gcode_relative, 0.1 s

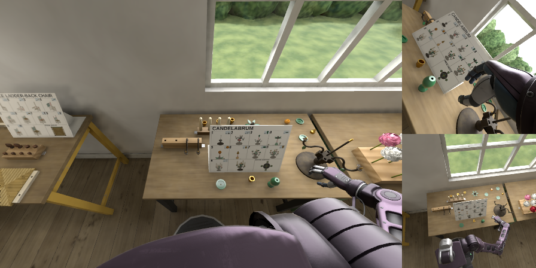R 222 -535 226, 27 2 -96, 92 28 26, 36, tips 12 15 104, 20 63 105, 5 64 106, -8 33 56, -18 33 50. Base. Camera 120 -17 839, 56 -11 -82, -19 -98 0

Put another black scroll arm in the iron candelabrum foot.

G91 G1 X-0.1 Y0.4 Z0.8 A0.0 B0.0 C0.0 S36.5
M100 (base) -0.5 23.1 0.0
